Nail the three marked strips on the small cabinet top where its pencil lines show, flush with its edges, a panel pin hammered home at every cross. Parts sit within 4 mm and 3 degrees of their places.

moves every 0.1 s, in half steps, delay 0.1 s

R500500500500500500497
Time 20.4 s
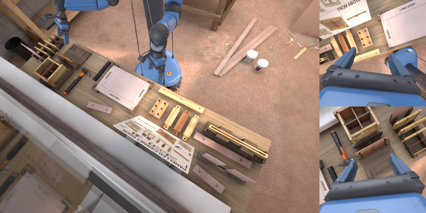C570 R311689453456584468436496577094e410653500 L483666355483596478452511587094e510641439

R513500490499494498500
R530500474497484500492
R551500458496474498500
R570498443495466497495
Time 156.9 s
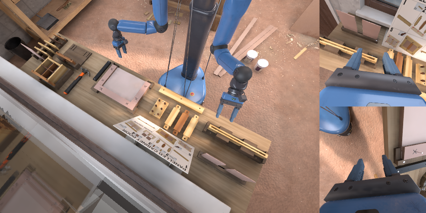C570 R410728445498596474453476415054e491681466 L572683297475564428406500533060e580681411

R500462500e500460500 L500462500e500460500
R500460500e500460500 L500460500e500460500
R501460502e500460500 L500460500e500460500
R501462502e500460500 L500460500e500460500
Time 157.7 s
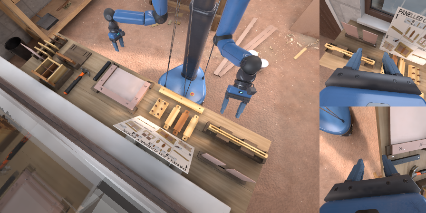C570 R410710445498596474453476415054e491663466 L572665297475564428406500533060e580663411

R500486500e500474500 L500486500e499474506
hold
hold
hold
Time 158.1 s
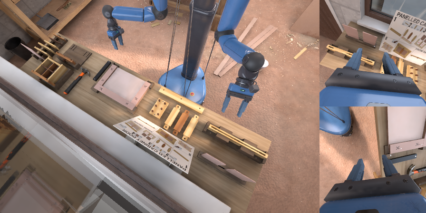C570 R410706445498596474453476415054e491657466 L572662297475564428406500533060e580657412

hold
hold
B500498502
B500494507
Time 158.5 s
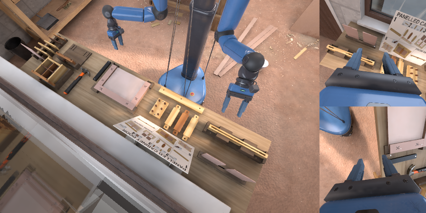C570 R410706445498596474453476415054e491657466 L572662297475564428406500533060e580657412

B501487514
B501480521
B501473528
B502467535
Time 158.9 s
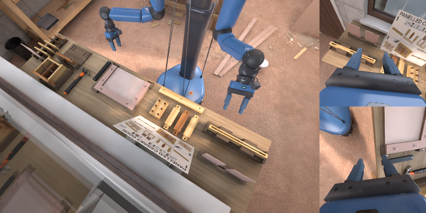C570 R406706441499596474458476413054e486657466 L575662301478564426404500528060e577657416

B503462541
B503457546
B503453550
B504450554
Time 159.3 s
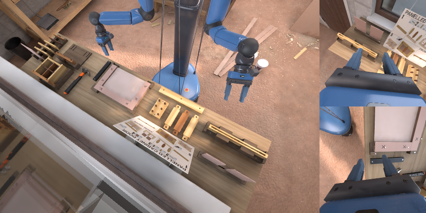C570 R392706431503596474470476408054e470657466 L578662315488564424401500515060e567657427

B505447558
B505445560
B505443562
B505443562
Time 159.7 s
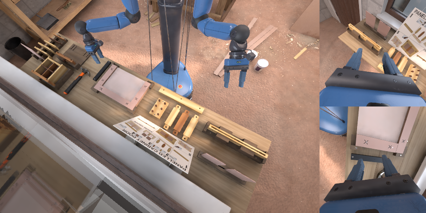C570 R377706414508596475487476404054e447657462 L581662333502564423400500497060e550657442

B505443561
B505445559
B504448557
B504450555
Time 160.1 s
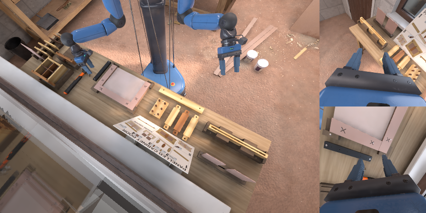C570 R364706393513596477505476403054e424657454 L579661353517564425402500478060e529657453

B503454550
B503458546
B502463540
B502468534
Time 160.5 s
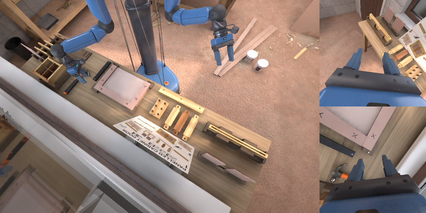C570 R357706375516596479520476405054e407657444 L576662368528564429407500464060e510657460

B502474528
B501481521
B500488514
B500494507
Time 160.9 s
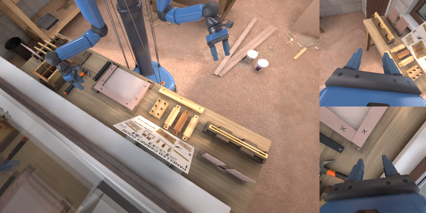C570 R354706365518596480527476407054e398657437 L573662375534564431410500456060e499657462

hold
hold
hold
hold
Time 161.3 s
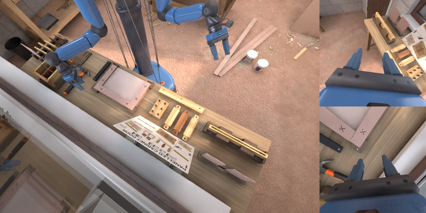C570 R355706365518596480528476407054e397657436 L574662376534564431410500456060e498657462

hold
hold
hold
hold
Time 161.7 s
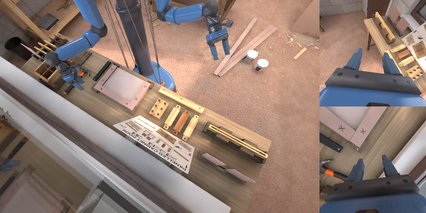C570 R355706365518596480528476407054e397657436 L574662376534564431410500456060e498657462

R485508517508490501500
R467520536517478502500
R451528548522470503500
R442532558528464501500
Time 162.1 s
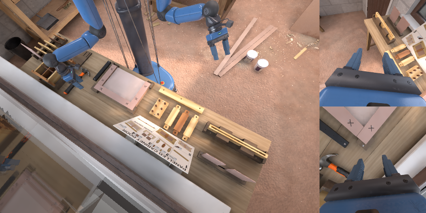C570 R350709370518598491539484409054e395658434 L574662376534564431410500456060e498657462

R438532561530460497500
R441532561529460492500
R443530560529460488500
R443530560526462485500
